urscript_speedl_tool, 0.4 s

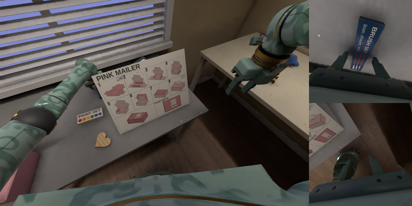R 297 313 265, 1 100 1, 99 -1 11, 49. L -356 538 498, -19 92 35, -87 1 -49, 72. Base. Head -6 56. Camera 563, 0 83 56, 100 0 0

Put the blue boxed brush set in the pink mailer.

speedl(in_tool([0.000, 0.000, 0.000, 0.00, 0.00, 0.00]), a=5) # right
rq_move(141) # right
speedl(in_tool([0.003, 0.000, 0.009, 0.00, 0.00, 0.00]), a=5) # left
rq_move(88) # left
set_base([0.000, 0.000, 0.000])
set_head([0.00, 0.00])
